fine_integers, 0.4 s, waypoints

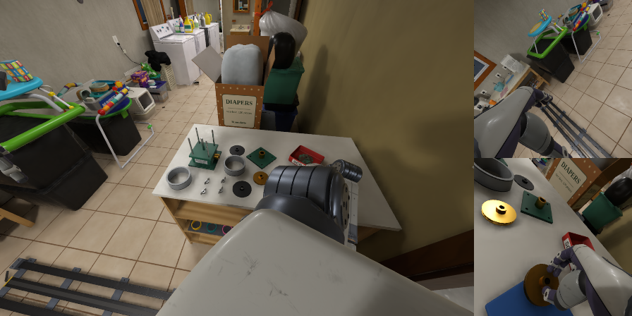R 43 -614 50, 0 0 -100, 70 -71 0, 25, tips 15 27 124, 23 68 125, 6 67 125, -10 40 65, -21 39 59. L 625 -5 405, 0 0 -100, -100 0 0, 96, tips 15 12 123, 21 -106 124, 4 -106 125, -13 -107 122, -28 -104 102. Base. Head -58 46. Camera 92 -69 660, 37 -60 -72, -85 -52 0
4293,-61407,4954,29049,11940,60,2519,1542,2744,12360,2331,6788,12509,622,6738,12469,-979,4013,6550,-2135,3918,5911,62476,-535,40538,22220,-22207,-5,9600,1510,1198,12309,2107,-10567,12423,400,-10621,12529,-1252,-10688,12155,-2813,-10439,10221,0,0,0,-10201,7975

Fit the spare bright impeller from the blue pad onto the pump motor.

4291,-61408,3854,29053,11933,37,3025,1531,2440,12474,2355,6935,12497,596,6939,12499,-979,4018,6660,-2074,3920,5945,62502,-522,40510,22219,-22206,-7,9600,1510,1198,12309,2107,-10567,12423,400,-10621,12529,-1252,-10688,12155,-2813,-10439,10221,-3,-1,-3,-10194,7973
